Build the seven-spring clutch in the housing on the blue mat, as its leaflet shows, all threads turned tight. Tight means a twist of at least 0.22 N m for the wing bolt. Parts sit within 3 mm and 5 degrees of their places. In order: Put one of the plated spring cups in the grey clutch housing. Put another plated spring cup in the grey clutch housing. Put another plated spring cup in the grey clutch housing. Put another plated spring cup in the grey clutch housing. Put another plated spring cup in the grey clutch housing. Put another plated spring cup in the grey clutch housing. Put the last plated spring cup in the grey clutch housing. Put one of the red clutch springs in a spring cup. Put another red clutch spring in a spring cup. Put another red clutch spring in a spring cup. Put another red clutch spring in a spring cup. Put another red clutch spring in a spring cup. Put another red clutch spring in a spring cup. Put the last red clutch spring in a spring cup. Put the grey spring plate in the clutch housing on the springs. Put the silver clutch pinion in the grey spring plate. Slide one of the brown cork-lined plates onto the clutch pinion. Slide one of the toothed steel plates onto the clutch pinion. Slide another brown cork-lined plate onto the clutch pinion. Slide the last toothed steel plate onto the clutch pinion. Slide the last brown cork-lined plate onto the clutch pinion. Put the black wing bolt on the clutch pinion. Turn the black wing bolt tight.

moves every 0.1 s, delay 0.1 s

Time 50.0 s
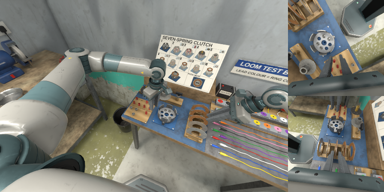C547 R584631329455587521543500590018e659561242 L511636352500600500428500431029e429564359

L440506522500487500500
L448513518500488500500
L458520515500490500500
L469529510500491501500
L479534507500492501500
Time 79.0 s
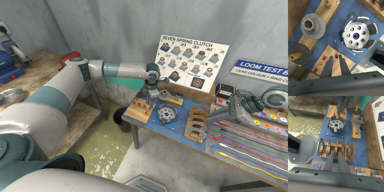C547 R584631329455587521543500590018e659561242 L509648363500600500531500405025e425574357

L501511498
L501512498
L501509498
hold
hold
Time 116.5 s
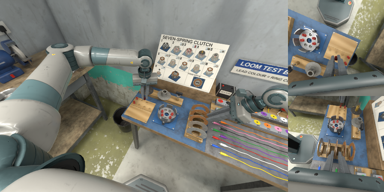C547 R585630329455587521543500590018e659561242 L502632366500600500400500491013e416558357

L565497475
L566502474
L562506475
L551513479
L539519484
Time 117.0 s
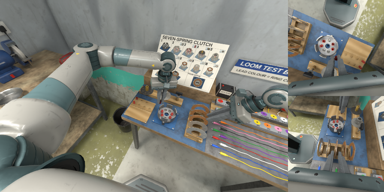C547 R584630329455587521543500590018e659561242 L526632357499600500400499491013e439559360

L523525490
L511526494
L503522498
L500515498
L500508499
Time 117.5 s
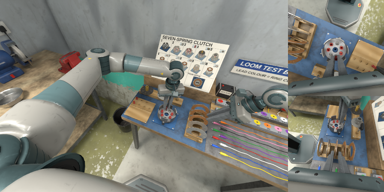C547 R584630329455587521543500590018e659561242 L534641354500600500400500491013e449565360

hold
hold
hold
hold
hold
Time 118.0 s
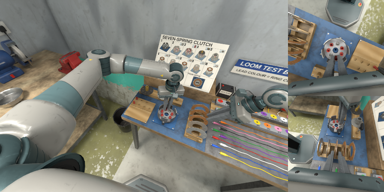C547 R584630329455587521543500590018e659561242 L534643354500600500400500491013e450566360

L498499500
hold
L497499500
hold
L498499499
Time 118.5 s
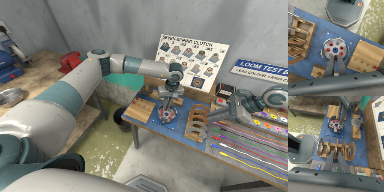C547 R584630329455587521543500590018e659561242 L534643354500600500400500491013e449566360

hold
hold
hold
L499500499
L499502499
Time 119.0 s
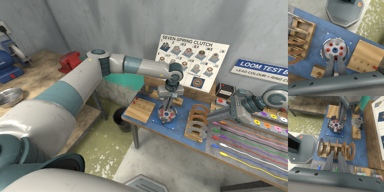C547 R584630329455587521543500590018e659561242 L534643354500600500400500491013e449566360

L499503499
L499504499
L499504499
L499504499
hold
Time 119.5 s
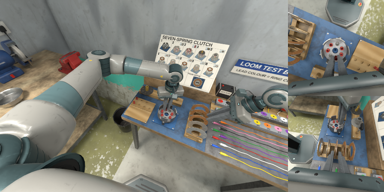C547 R584630329455587521543500590018e659561242 L534644354500600500400500491013e449567360

hold
hold
hold
L499499500500500500510
L499499500500500500506
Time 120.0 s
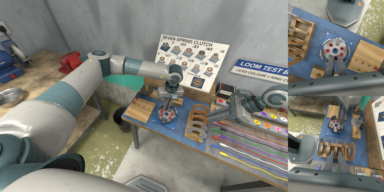C547 R584630329455587521543500590018e659561242 L534645354500600500400500491013e449568360

hold
hold
L499495499
L499489499
L495482501500502500503
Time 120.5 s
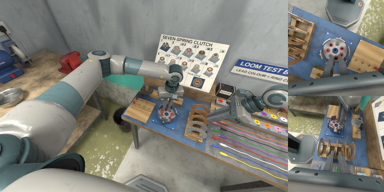C547 R584630329455587521543500590018e659561242 L534644354500600500400500491019e450568360

L489477503500503500500
L477477509500506500504
L462480515500509500500
L448486521500512500500e451486500
L439492525500513500500
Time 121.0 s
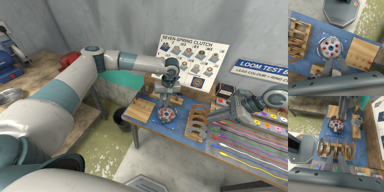C547 R584630329455587521543500590018e658561242 L527637357500600500400500497024e444563360

L434496527500514500500
L433498528500515500500
L432499528500515500500
L432500528500515500500
L435504526500514500500
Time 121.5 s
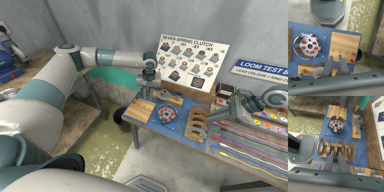C547 R584630329455587521543500590018e659561242 L503636368500600500401500516024e421560358

L441509524500513500500
L452516519500511500500
L464524514500510501500
L477527509500507501500e488508494
L488528504501505501500
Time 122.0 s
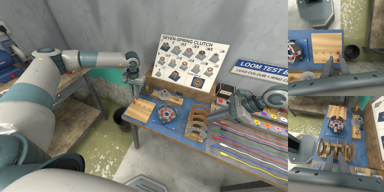C547 R585630329455587521543500590018e659561242 L484641376500600500405501532024e403561352

L494522502
L498513500
hold
hold
hold
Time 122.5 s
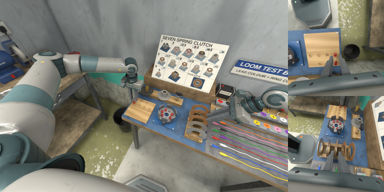C547 R585631329455587521543500590018e659562242 L482648377500600500406500535024e402564351

hold
hold
hold
L501499499
hold
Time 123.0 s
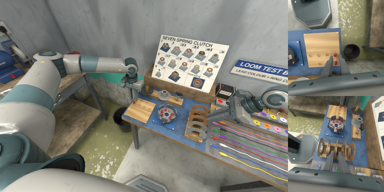C547 R584631329455587521543500590018e659562242 L482649377500600500406500535024e402564351

hold
hold
hold
L500504499
L500508498
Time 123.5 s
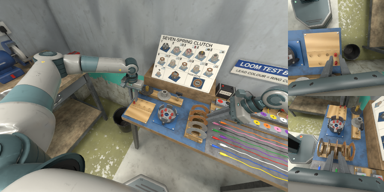C547 R584631329455587521543500590018e659562242 L482649377500600500406500535024e402564351

L500511498
L500512498
L500508499
hold
hold
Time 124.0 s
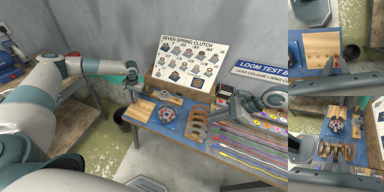C547 R585631329455587521543500590018e659562242 L482653376500600500406500535024e403566351

L500500499500500500485
hold
hold
hold
L500498499500500500496
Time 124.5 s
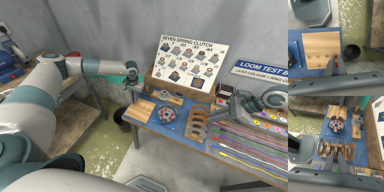C547 R585631329455587521543500590018e659562242 L482653377500600500406500535012e403567352

L500492499
L500484499
L500471499
L502461498
L507456494
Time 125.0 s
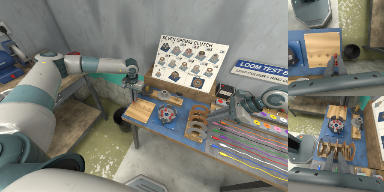C547 R584631329455587521543500590018e659562242 L483648376500600500406500535012e403565352

L514456488
L524462482
L533471475
L543481469e535493513
L550489463e545495515
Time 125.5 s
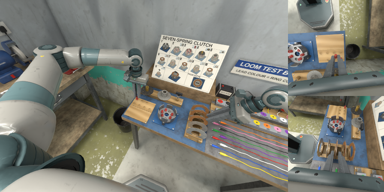C547 R585631329455587521543500590018e659562242 L490634371499600500406499535012e406559354

L556494459
L558497457
L559498457
L559499457499500499500
L558502457
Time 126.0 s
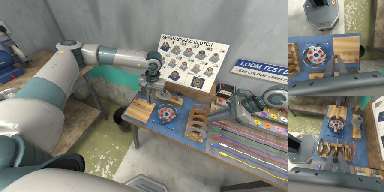C547 R584630329455587521543500590018e659561242 L511631356499600500406499535012e424557359

L556505458
L548512464
L538518471
L524525481
L512527489
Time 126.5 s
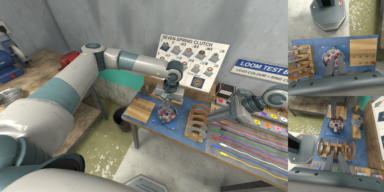C547 R584630329455587521543500590018e659561242 L530635342499600500406500535012e446560361

L504524495
L500517498
hold
hold
hold
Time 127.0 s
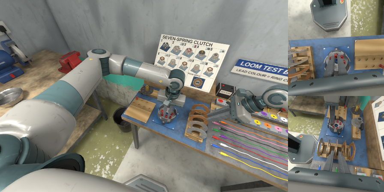C547 R584630329455587521543500590018e659561242 L533642341500600499406500535012e450566360

hold
hold
hold
hold
L498499500
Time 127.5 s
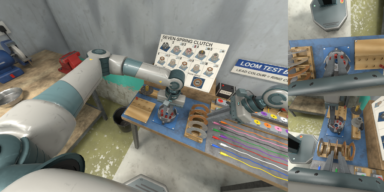C547 R584630329455587521543500590018e659561242 L533642341500600499406500535012e450566360

hold
hold
hold
L499500500
L499502500
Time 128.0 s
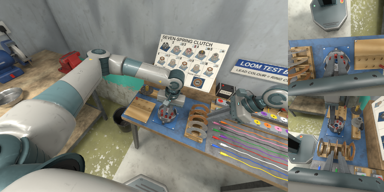C547 R584630329455587521543500590018e659561242 L532642341500600499406500535012e450566360

L499503500
L499504499
L499504499
L498504499
hold
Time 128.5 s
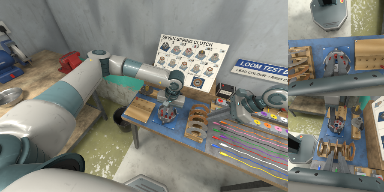C547 R584630329455587521543500590018e659561242 L532644341500600499406500535012e450567360

hold
hold
hold
L499499499501500500510
L499499499501500500507
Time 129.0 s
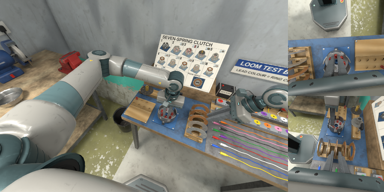C547 R584630329455587521543500590018e659561242 L532644341500600500406500535012e449567360

L498500500
L499500500500500500500
L499495500
L499488499
L495481503500502500503
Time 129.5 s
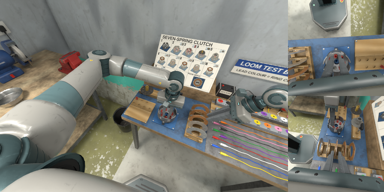C547 R584630329455587521543500590018e659561242 L532644341500600500406500535019e450567360

L488476509500504500500
L477476520500507500500
L464481531500509500500e462484501
L453488542500511500500e451487499
L446493548500513500500e444489497
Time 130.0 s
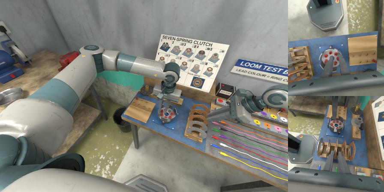C547 R584630329455587521543500590018e659561242 L526636347500600500409500541022e443562361

L443497550500514500500e442493494
L442498551500514500500e444495492
L442499552500514500500e449494491
L441500552500514500500
L443503551500514500500
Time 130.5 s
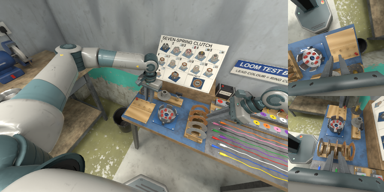C547 R584632329455587521543500590018e659562242 L505637367500600500418500557022e422560358

L447506547500513500500
L455514540501512500500
L466523530501510500500
L477528520501508501500
L487529510
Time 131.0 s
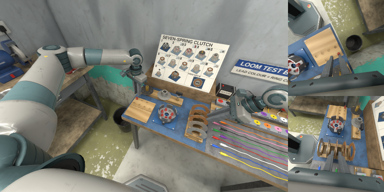C547 R585630329455587521543500590018e659561242 L487640383501600499428501570022e408559354

L494524504
L498515501501501500500
hold
hold
hold
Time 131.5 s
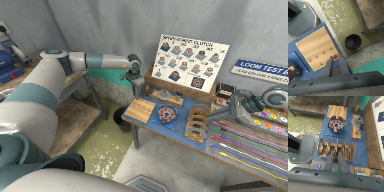C547 R584630329455587521543500590018e659561242 L485648385500600500430500572022e407563354

hold
hold
hold
L500499498
hold
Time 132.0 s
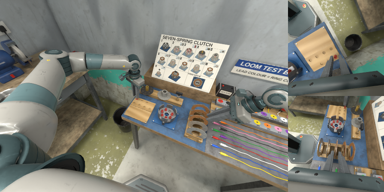C547 R584630329455587521543500590018e659561242 L485648385500600500430500572022e407564354

hold
L500499499
hold
hold
L500502499
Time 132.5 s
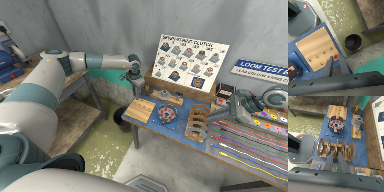C547 R584630329455587521543500590018e659561242 L485648385500600500430500572022e407564354

L501506499
L501510498
L501511498
L500509498
L500505499
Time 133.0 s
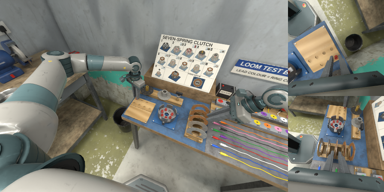C547 R584630329455587521543500590018e659561242 L486651384500600500430500572022e408565354

hold
L500500499500500500486
L500499499
hold
hold
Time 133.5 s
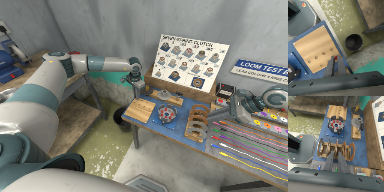C547 R584630329455587521543500590018e659561242 L486652384500600500430500572012e408566354

L499498500
L499492500500500500496
L499484499
L500471499
L502460497
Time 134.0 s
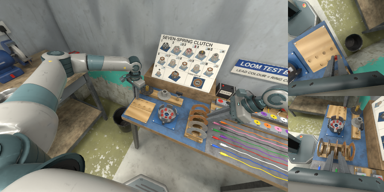C547 R584630329455587521543500590018e659561242 L486650384500600500430500572012e408565354

L509455494e506478504
L517455489e512476506
L527463483
L537472476
L547482471
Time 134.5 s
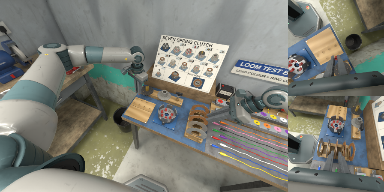C547 R585631329455587521543500590018e659561242 L491635381500600500430500572012e410558355

L555490466
L560494463
L562497461
L563499461
L562500461
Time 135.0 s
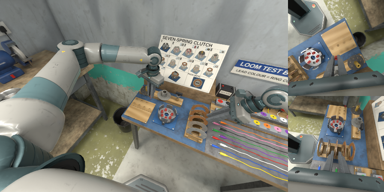C547 R584631329455587521543500590018e659561242 L512632369499600500430500572012e426556359

L562502461
L559505463e561503501
L551511468e554509498
L540518474e542511497
L525524483
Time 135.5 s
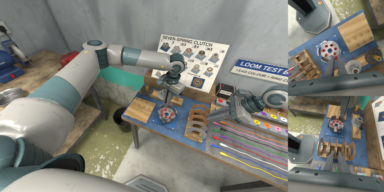C547 R584631329455587521543500590018e659561242 L535633355499600500430499572012e449557361

L513528491
L505523496
L501516498
L499509499
hold
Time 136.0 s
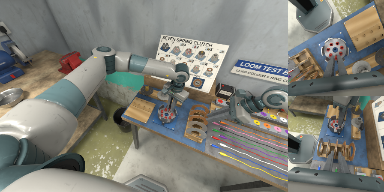C547 R584631329455587521543500590018e659561242 L540642352500600500430500572012e456563360

hold
hold
hold
hold
hold
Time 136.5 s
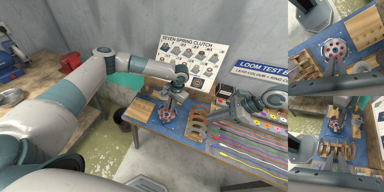C547 R584631329455587521543500590018e659561242 L540643352500600500430500572012e456564360

hold
L498499500
hold
hold
hold
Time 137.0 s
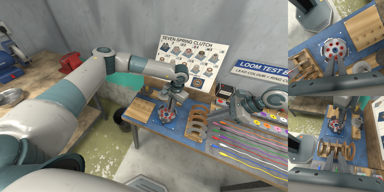C547 R584631329455587521543500590018e659561242 L540643352500600500430500572012e456564360

L499500499
L499502499
L499503499
L499504499
L499504499
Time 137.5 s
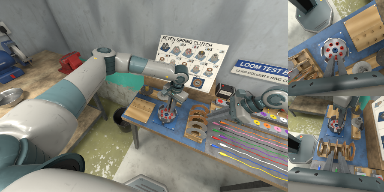C547 R584631329455587521543500590018e659561242 L540644352500600500430500572012e456564360

L499503499
L499502500
hold
hold
hold
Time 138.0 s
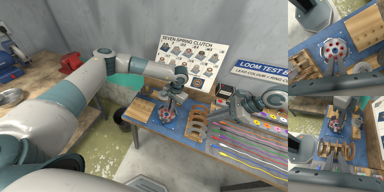C547 R584631329455587521543500590018e659561242 L540645352500600500430500572012e456565359

L499499499500500500510
L499499499500500500507
hold
hold
L499498499
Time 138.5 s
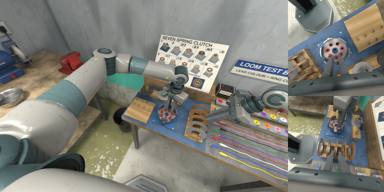C547 R584631329455587521543500590018e659561242 L540645352500600500430500572019e456565359

L499492499
L498485500500499499513
L494478506500495499500
L489476514500491500510
L481479526500485500500
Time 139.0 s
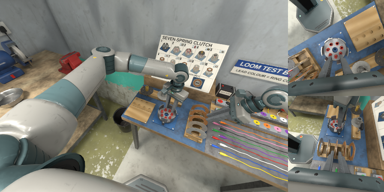C547 R584631329455587521543500590018e659561242 L539641353500600500429500570042e455563360

L474484537500481500500
L468490545500477500500
L465494549500476500500
L464497551500475500500
L463498551501475500500
